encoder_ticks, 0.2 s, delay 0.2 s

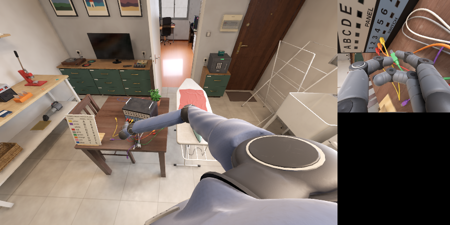R joints 55 26 -91 80 -13 -69 -76, 950 -122 831, 73 -27 -62, -64 4 -77, 0, tips 0 -13 166, 15 12 176, -15 -25 119. Torso joints 911. Base. Camera 128 -49 1731, 61 -39 -69, -54 -84 0
2675,2343,1010,2958,1895,1262,1187,0,0,-13,166,15,12,176,-15,-25,119,911,0,0,2048

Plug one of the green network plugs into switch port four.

2758,2345,698,2932,2354,1360,1262,0,0,-5,161,15,-2,170,-15,-25,119,911,0,0,2049
